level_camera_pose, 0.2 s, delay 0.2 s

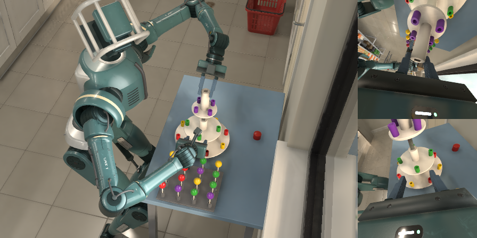R 95 1435 1258, 24 51 83, 96 0 -28, 61. L 127 1290 1379, -24 75 -62, 96 9 -27, 34. Base. Camera 1577, 1 72 69, 100 -2 0
R524859564524551583596500472061 L532822595476575438596509473034 B500500500

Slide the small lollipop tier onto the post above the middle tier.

L532835595476575438596509473000
